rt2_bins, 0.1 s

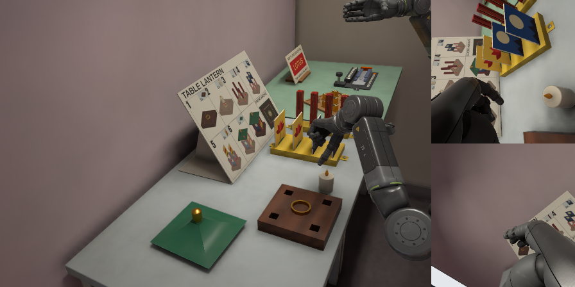R 443 -252 492, 16 99 3, 99 -17 3, 96, tips 15 -12 123, 21 106 124, 4 106 125, -13 107 122, -28 104 102. L 486 106 156, 41 19 -89, -43 90 0, 45, tips 15 -6 124, 15 -88 125, 6 -44 74, -10 -40 66, -22 -39 60. Base. Camera 288 1020 725, 44 -75 -49, -88 -46 -9

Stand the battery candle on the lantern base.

0 128 128 128 128 128 128 0 128 128 128 128 128 128 128 128 128 128 128 128 128 128 128 124 121 125 128 127 114 136 128 128 128 128 128 128 128 128 128 128 128 128 128 128 128 128 128 128
